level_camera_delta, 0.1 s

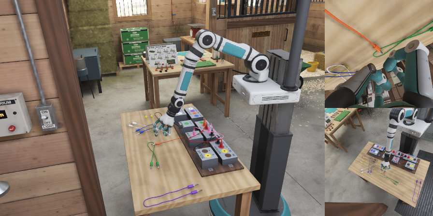R -58 824 1372, -48 87 -9, -85 -49 -20, 49, tips 0 28 100, 26 -8 108, 20 28 147, -20 28 147, -26 -8 108. Base. Camera 891, -2 42 91, 100 5 0

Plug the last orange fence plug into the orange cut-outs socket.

R500510500496500505501t500500500i500500500m500500500r500499501l500500500 B500500500
